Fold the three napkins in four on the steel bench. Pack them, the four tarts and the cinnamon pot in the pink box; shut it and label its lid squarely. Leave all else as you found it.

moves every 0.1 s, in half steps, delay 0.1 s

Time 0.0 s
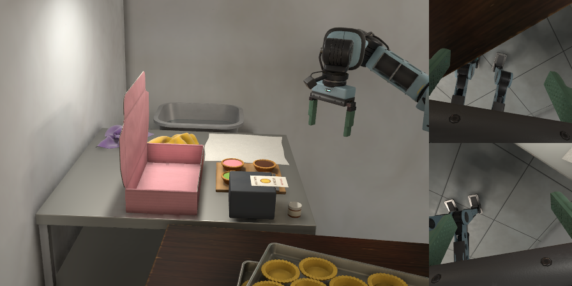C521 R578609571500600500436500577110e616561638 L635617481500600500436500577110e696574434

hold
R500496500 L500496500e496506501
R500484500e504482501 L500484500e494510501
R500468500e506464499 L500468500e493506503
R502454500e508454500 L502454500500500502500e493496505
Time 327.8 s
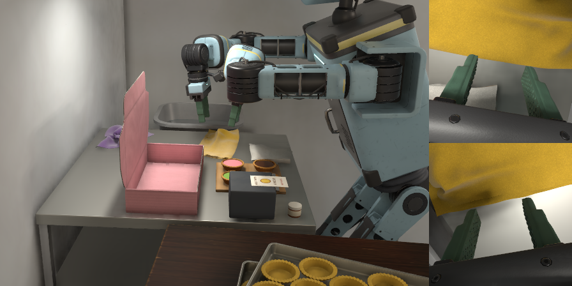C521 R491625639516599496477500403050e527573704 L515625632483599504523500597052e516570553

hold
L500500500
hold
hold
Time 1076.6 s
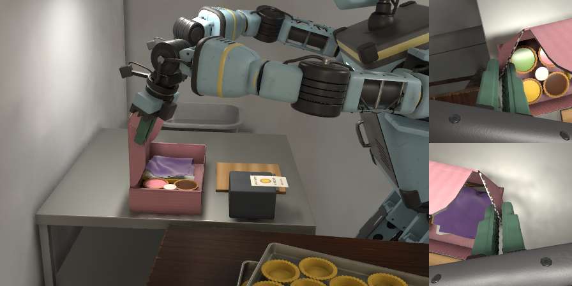C521 R458598598463592487463499593007e540545651 L453598511465592517546501589006e544554471

hold
hold
hold
R502498498500504500500 L502498502500496500500
R505498497500508498500 L503498503500492498500
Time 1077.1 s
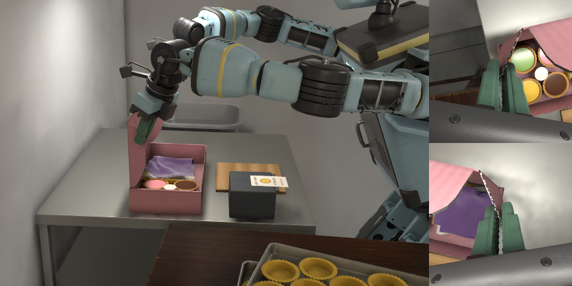C521 R458598597463592487464499593006e540545650 L453598511465592517545501589006e544554471

R505498495501512496500 L505496505499488496500
R505498495501516496500 L507496506499484496500
R506498493501518496500 L507498506499482496500
R506498493501518496500 L507500506499482496500
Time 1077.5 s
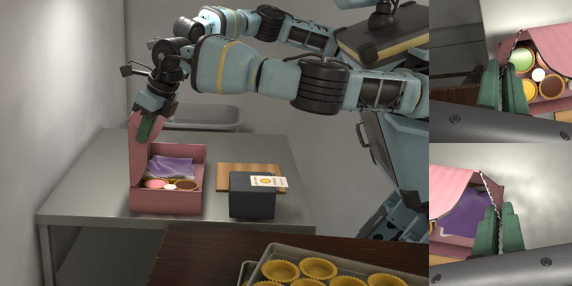C521 R459598596464593491473499596006e540544647 L454597512466593513536500593006e543553472

R504500493501516496500 L505500507498482498500
R504500493500516498500 L504498509500482498500
R504500491500518500500 L504498509500482498500
R505498489500520500500 L504498509500482500500
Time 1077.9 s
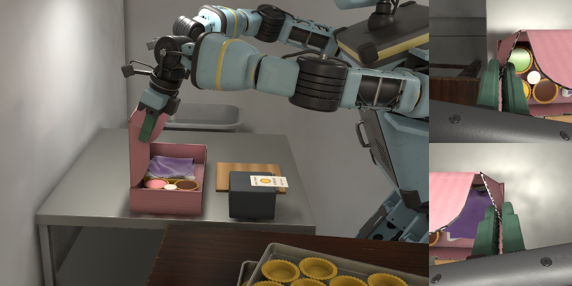C521 R459598595466594495484499599006e540544644 L455597513466594509525500597006e543552473

R503498488498520500500 L504500511500482500500
R502498490498518500500 L504500509500482500500
R502500492500516500500 L502500509500484500500
R502500492500514498500 L502498509500486498500
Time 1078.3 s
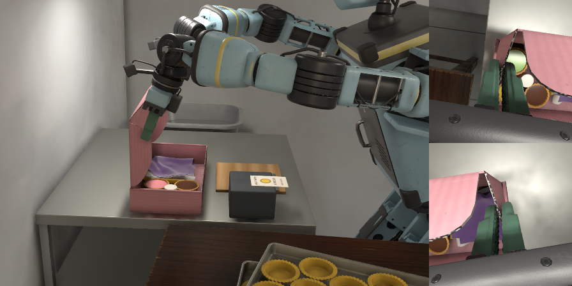C521 R460598593465594499498500600006e540544641 L456597515466594504511500599006e542551474

R501498494501512496500 L503498507501488496500
R501498494499510494500 L503498505499490494500
R501500494497508493500 L501500504499492494500
R503500495497508493500 L501498506502492492500
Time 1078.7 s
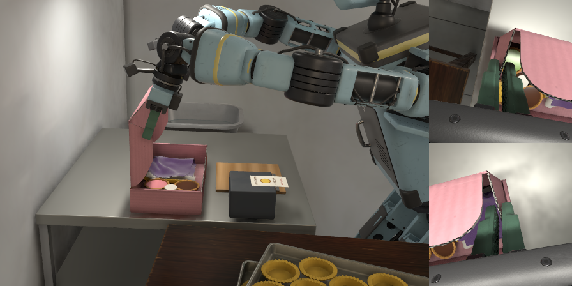C521 R460597592468595503508500600006e539544636 L457597517468595501502500600006e541550477

R503498495499508494500 L501498504502492492500
R501498494499506494500 L501498504501494494500
R499498496499504496500 L501498504499494496500
R500498498501504496500 L499498504501496496500e497492512
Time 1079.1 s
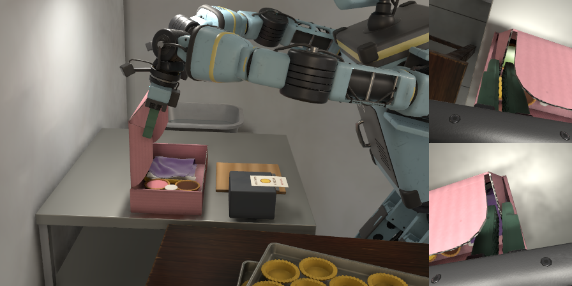C521 R460597591473596503513500599007e539546632 L457597518473596500496499600006e539550480

R500498498500504498500 L499498504500498498500
L502498502500498498500
hold
R500498498500500498500 L500498500
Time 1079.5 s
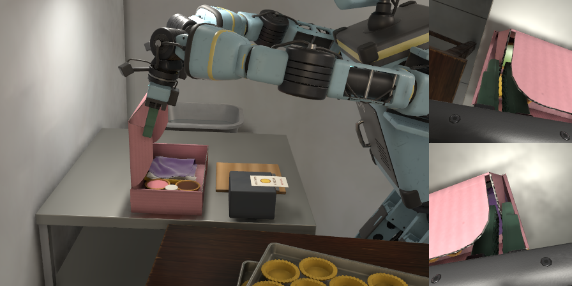C521 R460597590475597504516500599007e540547629 L457596518475597499494500600006e539549482

hold
R500500498
hold
R500500500500500502497 L500498500500500500497
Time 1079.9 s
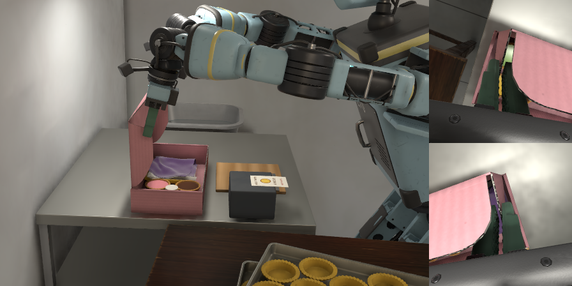C521 R460597590476597504516500599007e540547628 L457596518475597499494499600006e539549482

R500500502
L500500498
R500500498
hold
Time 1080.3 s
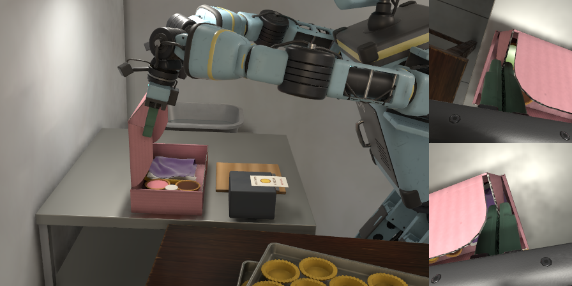C521 R460597591475597504516500599002e540547629 L457596518475597498493500600001e539549482

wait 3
R502500498 L503500503502500502500
R506500499499500504500 L505500503501500504500
R509502498501500506500e504478528 L508502502500502508500
R511502498500498508500e503474531 L510502502500502508500
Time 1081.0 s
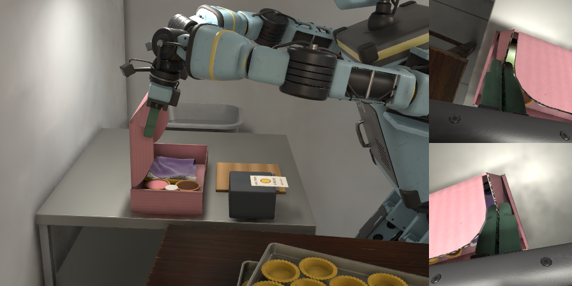C521 R461597591472596505517500599002e540545632 L458597518472596498493500600001e540549479

R513502497500498510500e503478533 L512504501502500511500
R511502496500500510500e503482531 L512504501502500511500
R513506499500500510500 L512508501502502511500
R513506499499498512500 L514508501501502513500
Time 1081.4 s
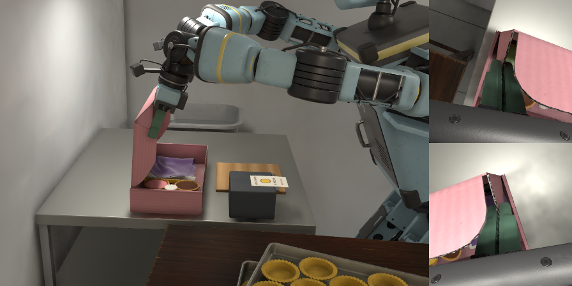C521 R464598591465593505517501599002e541541639 L460597517465593499493499600001e543549473

R515504497501498513500 L516506501501500513500
R515504497501500515500 L516506501501500515500
R515506497499500514500 L516508501501500515500
R515508497499500514500 L516510501501502515500
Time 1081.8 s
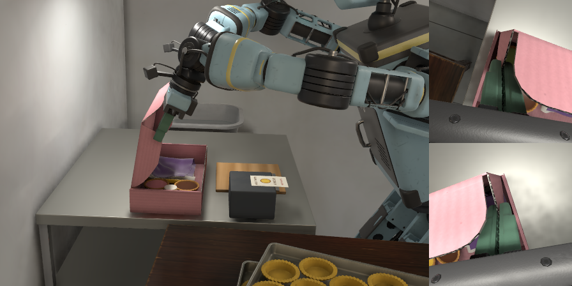C521 R466599590456590505516502599002e542538643 L463599517456590499493498600001e546550468

R515508497501498515500 L514512501501502515500
R515508497501498515500 L516512501501500515500
R515508497500500516500e509480506 L516510501503500515500
R517510498500500516500 L516512501502502517500e520504476
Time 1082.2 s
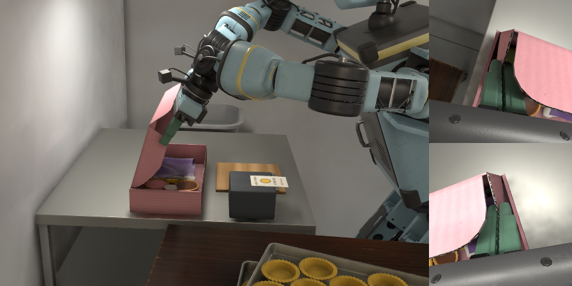C521 R470602590446584506516504599002e543535647 L466601517446584499493497600001e550551463

R515508497501498515500 L516512500500502516500
R513508497501498515500 L514510501501502515500
R511510498501498515500 L512514501501500513500
R511510496499498512500 L512512501501500513500
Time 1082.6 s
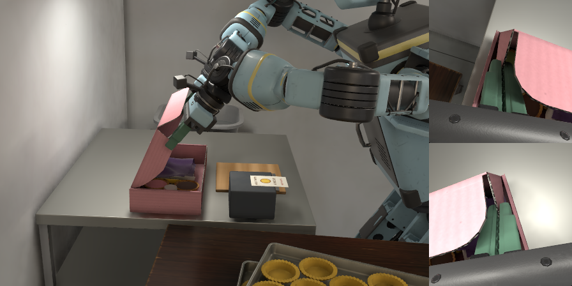C521 R473604590436576506515505599002e544531648 L470603517436577500494495600001e554554457

R511510496499500512500 L512512501499502512500
R511508496501500513500 L510512500499502512500
R507506497502498511500 L508510502502500511500
R505504497501498506500 L506506501501500506500
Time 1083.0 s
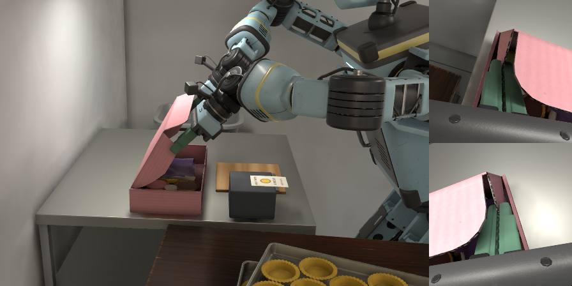C521 R476606590429571507515506599002e544531647 L472606517429571501495494600001e557556454

R502502498499498504500e501496494 L503504503499502504500
hold
hold
hold
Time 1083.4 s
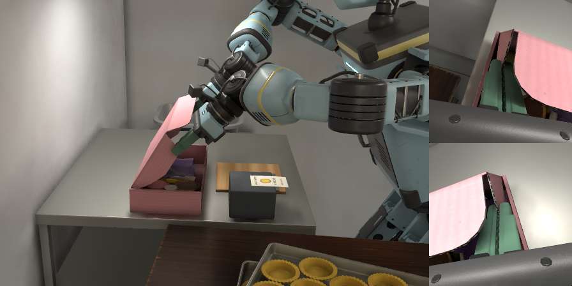C521 R476607590428569506514506599002e545531647 L472606517428569501495494600001e557557454

R501498496500500502500 L502502502
R503500497501500504500 L504504501501500504500
R503504497501498506500 L506508501501502506500
R505506497500498508500 L506508501500502508500
R507506497500498510500 L506510501500500510500
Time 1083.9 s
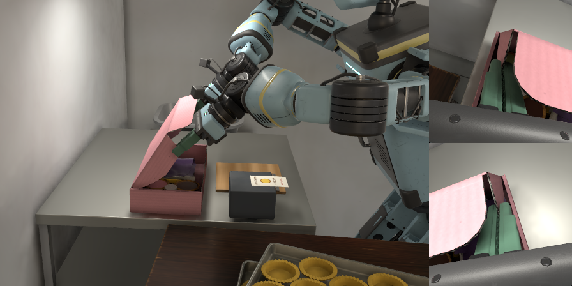C521 R477607590427568507515506599002e545531647 L473607517426568501495493600001e558558453

R505506497500498510500 L506510501500500510500
R505508497502498511500 L506512499500502510500
R507510497501500513500e492518498 L508512500499502512500
R509512498501500513500e490524506 L508514500499500512500
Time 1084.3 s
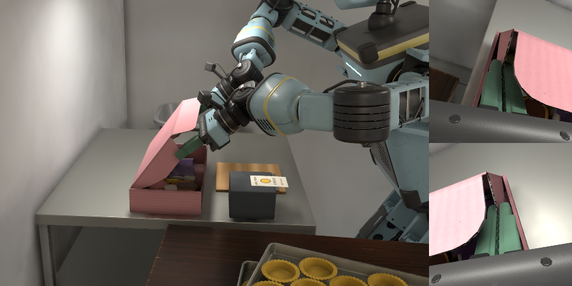C521 R478609590422562507514507599002e544532646 L475609517422562501496493600001e559560452

R507510497499498514500e490526508 L508514502501500513500
R507510497499498514500e492522500 L508514502501502515500
R505508497501500513500e493516492 L508512500499502512500
R507512495502500511500e493520496 L506514499500500510500
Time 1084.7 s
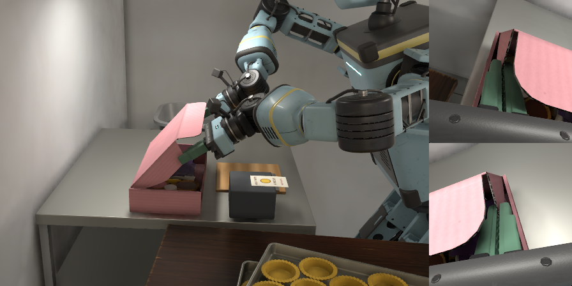C521 R480612590416554507513508599002e542537647 L476611517416554502496491600001e560564450

R505506497499498512500e491524504 L504510501500500510500
R504510499500498510500 L504512501500502510500
R502506498500498510500e493526505 L506510501500502510500e505508495
R503506497500500508500 L504510501500500508500
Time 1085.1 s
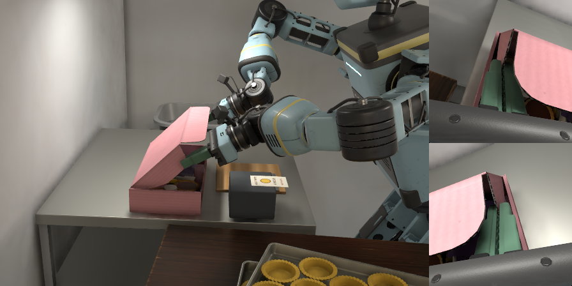C521 R481614590412548507512509599002e541541646 L478613517412548502497491600001e561567449

R500504498501500506500 L502508500
R500500498
R500500498
hold
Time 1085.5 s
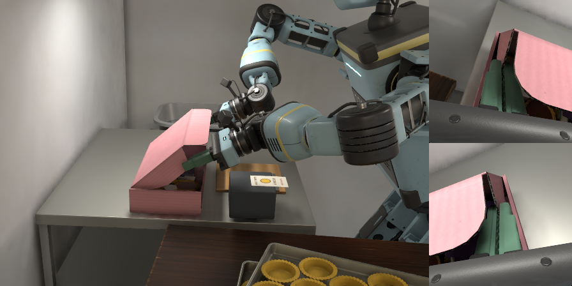C521 R482616590411544507512509599002e540545647 L478615517410544502497490600001e561568449

hold
hold
R498498498500498502508
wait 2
R500498502502500500500
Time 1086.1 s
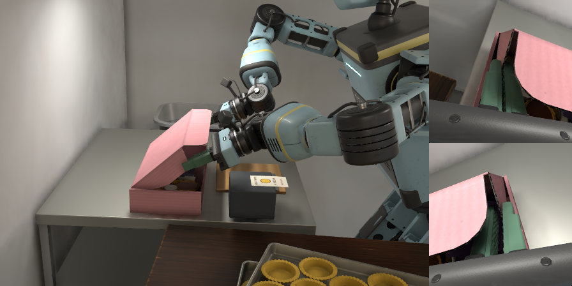C521 R482615589410544506512509599009e540545647 L478615517410544502497491600001e561568449

R500498502502500500506 L500500500500500502500
R500500502500500500500
hold
hold
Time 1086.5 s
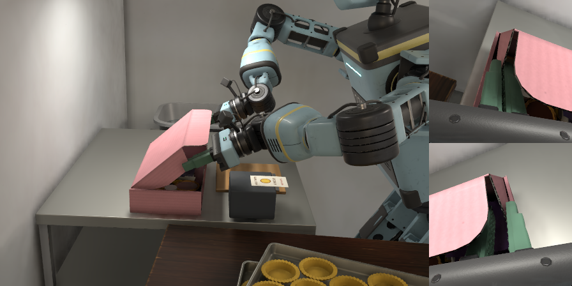C521 R482615590410544507512508599015e540544647 L478615517410544502497491600001e561569449

R502498500
R508496502
R516492503
R524488503
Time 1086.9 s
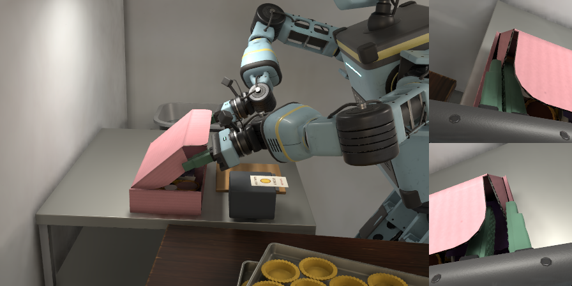C521 R483614590410544507512509599015e540544648 L478615517410544502498491600001e561569449

R531486501
R533484501
R528486502e504484501
R522488503e506482499
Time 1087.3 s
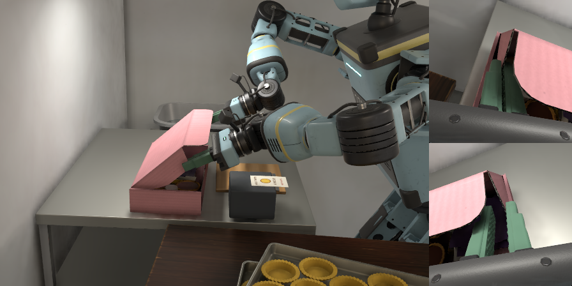C521 R489612590410544507511509599015e541542649 L478615517410544502498491600001e561569449

R514494501
hold
R500498500
hold
hold
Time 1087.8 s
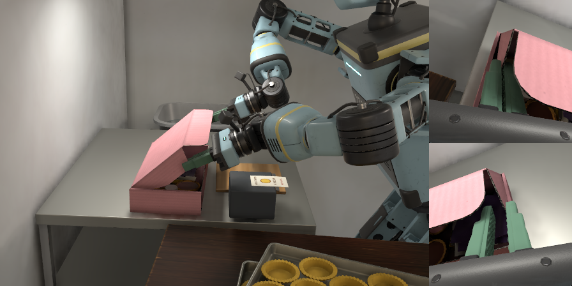C521 R492610591410544507512509599015e541540649 L478615517410544502498491600001e561568449

R505496507501500496500
R509492516502498492503
R511488523501496488500
R513488525501496484503
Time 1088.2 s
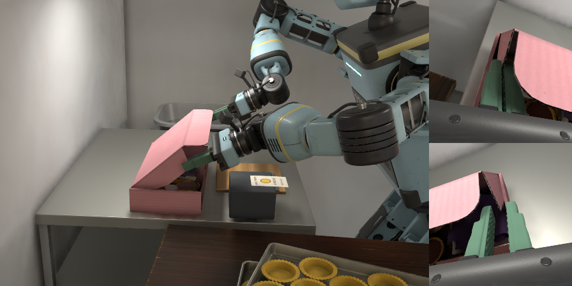C521 R493609593412547506511508599018e542538651 L478615517410544502498491600001e561568449

R512484527502498482500
R511482523502496480500
R508480518502496480500e522470531
R508480512502496480506e522468523
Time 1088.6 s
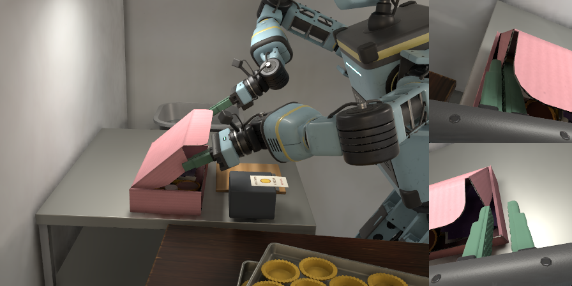C521 R496606598419559504509505599019e546533660 L478615517410544502498491600001e562568449

R501478506502498480500
R494474501502498480506
R488470497502498480500
R482468496502498480504
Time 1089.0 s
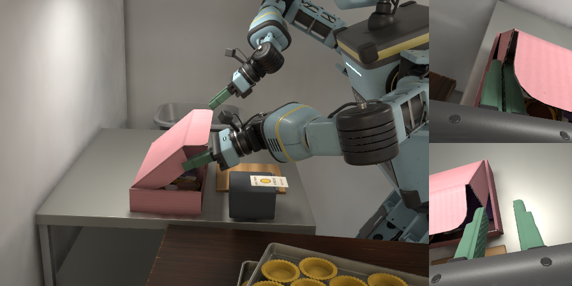C521 R495600599430571504507502600031e551526664 L478615517410544502498491600001e561568449

R477468495502498480500
R475470494502496482506
R475478492500496482500e500494490
R473486492500498484504
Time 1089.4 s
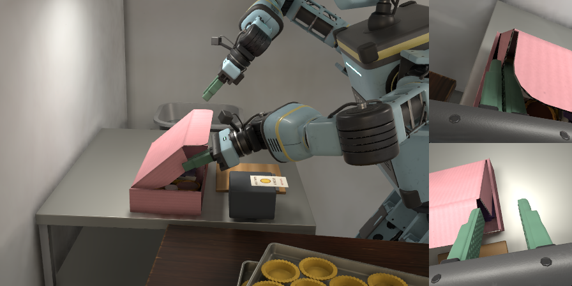C521 R490594598439579503505500600041e551525664 L478615517410544502498491600001e561568449

R470496487501500486500
R469504481501500486503
R467510472499500485500
R462512467499500485505
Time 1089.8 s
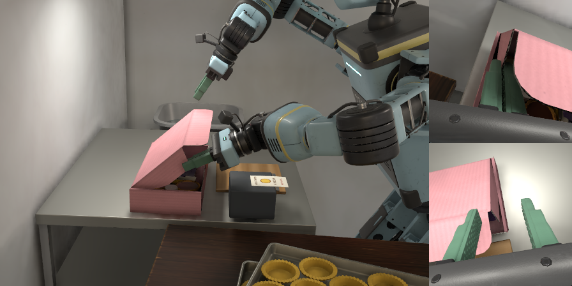C521 R483593594450587503505500600048e548528657 L478615517410544502498491600001e561568449

R459514462499500487500
R460516458501500488503
R462516459500500490500
R463518461500500492504
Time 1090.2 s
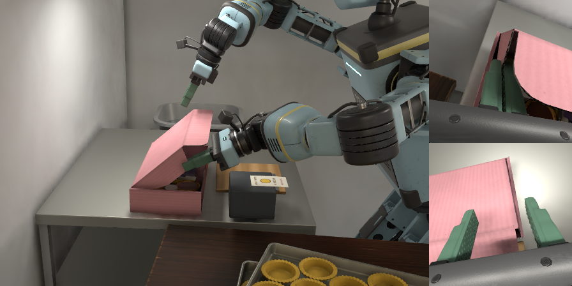C521 R475596586458591503505499600056e544534648 L478615517410544502498491600001e561568449

R467518466499500494500
R470518471499500494500
R472520477499500496500
R473524484
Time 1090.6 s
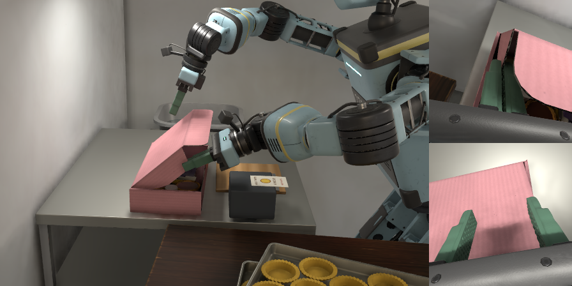C521 R468600579463593502505500600060e540541636 L478615517410544502498491600001e561568449

R474526486500500498500
R476528487
R479532485500500498500
R480532487
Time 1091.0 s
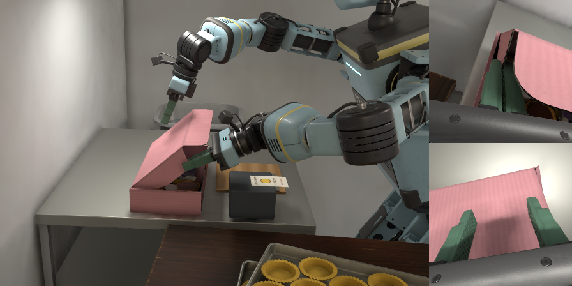C521 R462607576465594502505499600060e539551625 L478615517410544502498491600001e561568449

R482532488
R484528490498500500500
R489524494
R494518499500500500500
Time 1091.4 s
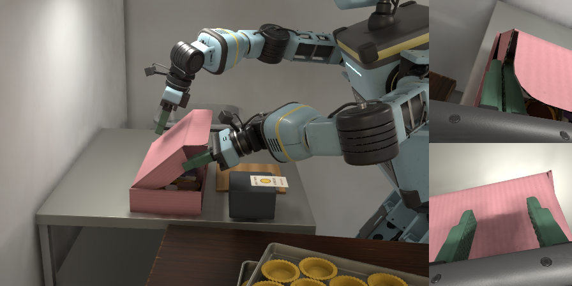C521 R459613574466594502505500600060e540556619 L478615517410544502498491600001e561568449

R498514500
R502512500
R504510499
R506506499
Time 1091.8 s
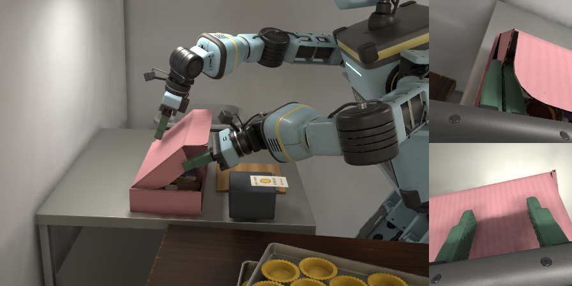C521 R459616574466594502505500600060e540559618 L478615517410544502498491600001e562568449

R506504499
R506502499e499488506
hold
hold
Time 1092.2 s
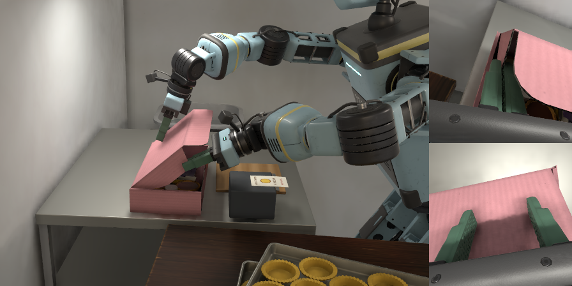C521 R460617574465594502505500600060e540558620 L478615517410544502498491600001e562568449

hold
R500502500
R502502500
R502504500
R502502500
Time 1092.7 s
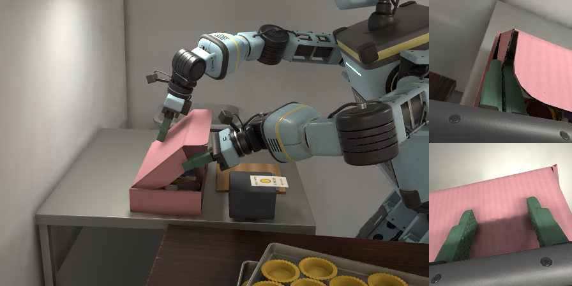C521 R460617574466594502505500600060e540557620 L478615517410544502498491600001e562568449

R504504501
L500500500500500500508
hold
L498500500
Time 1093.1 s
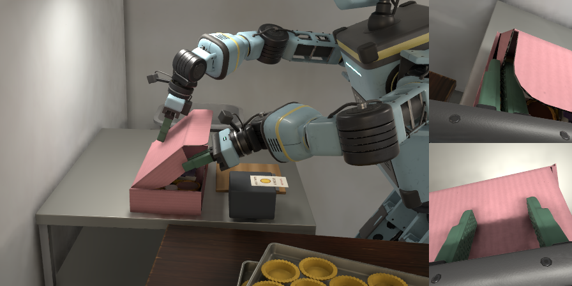C521 R461617574465594502505500600060e539557621 L478615517410544502498491600008e562568449

hold
L500500500500500500507
hold
L500500498
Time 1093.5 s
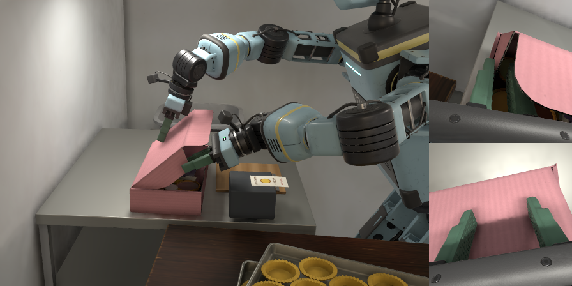C521 R461617574465594502505500600060e539557621 L478615517410544502498491600015e562568449

L505498497
L511496496
L517492496
L524490495
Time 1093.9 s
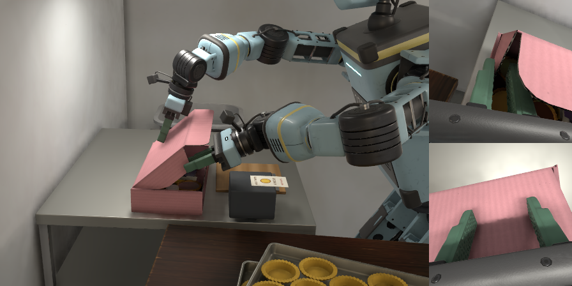C521 R461617574466594502505500600060e539557621 L480614516410544502498491600015e562568449

L529488496
L532486495
L531486497
L531486497500500500503
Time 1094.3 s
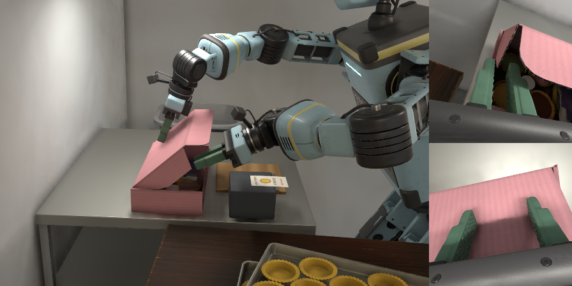C521 R461617574466594502505500600060e539557621 L486612515410544502498491600015e566568446

L535488499498500500500e515490489
L537488500495500497504
L538488504493498494500
L538490506492498492500
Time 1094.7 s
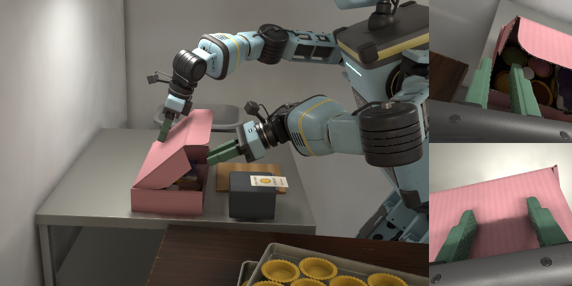C521 R461617574466594502505500600060e539557621 L495608515411546500497494600021e570566443

L531490507492498492500
R500502498 L523488509491498494508
R502502498 L515484514493502492500
R502504500 L508482518497504493505
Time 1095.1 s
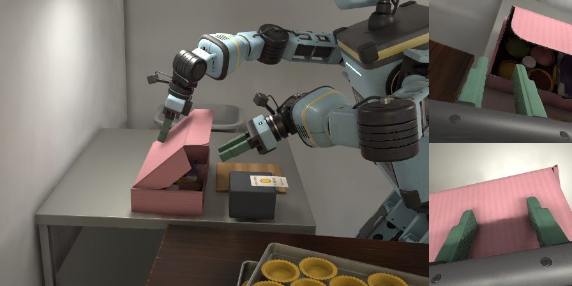C521 R461617573465594502505500600060e539557621 L500606517413550497496500600029e568565444

R502502500 L503480523499504494500
R504504501 L502480529502502492505
R504504501 L501478531501502494500e475476519
R504504501 L503480533499502494505
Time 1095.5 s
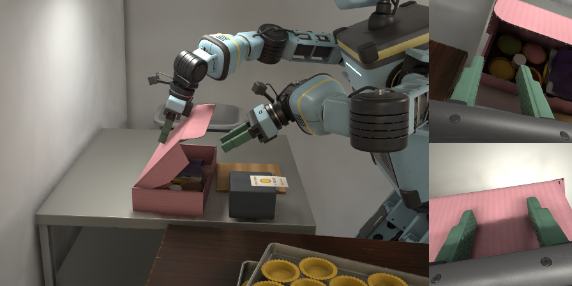C521 R461618574465594502505500600060e539557621 L501602522416554499499500600039e565562447

R504506499 L502482535499502494500
R504506499 L503484533501502494506
R504504499 L501488531501502496500
L502492527500502498500
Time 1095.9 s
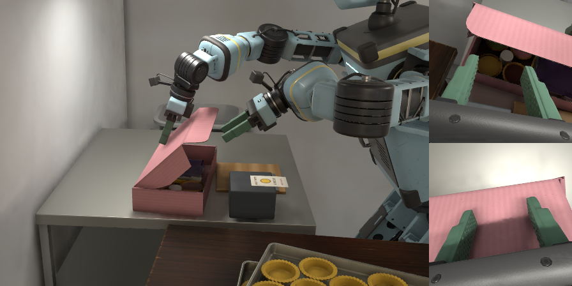C521 R462619574465594502505500600060e539557622 L502598529418558500500500600050e559557452

R502504500 L501496525500502498500
L497500522500502498505
L495504521498502498500
L493506523498502498503e482490518
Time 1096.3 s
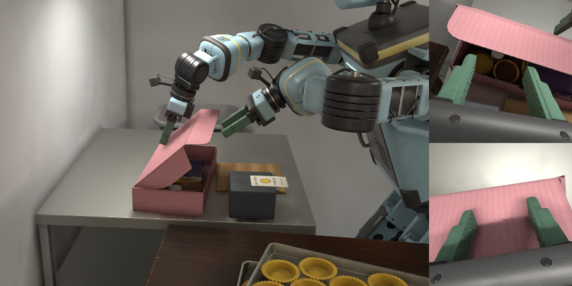C521 R462619574465594502505500600060e539557622 L502598535420559501502500600055e554556457

L491506523500502498500
L489506522500502498503
L487508520500502498500
L486510519500502498503
